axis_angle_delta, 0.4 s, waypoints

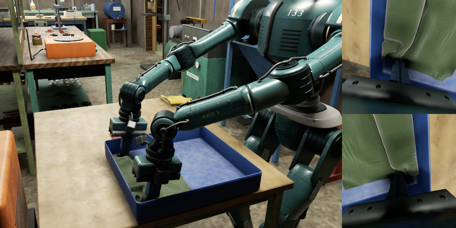R 616 -101 19, 16 -1 -99, 99 -6 16, 2. L 636 159 20, 17 -1 -99, -98 8 -17, 2. Base. Camera 891 757 518, -43 -83 -37, -89 45 2

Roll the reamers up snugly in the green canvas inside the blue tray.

right position: 0.5 -0.3 0.0; rotation: -0.45 -0.90 -0.02 1.1; gripper: 0.3
left position: 0.6 0.1 0.0; rotation: 0.15 -0.99 -0.07 1.4; gripper: 0.3
base: 0.0 0.0 0.0
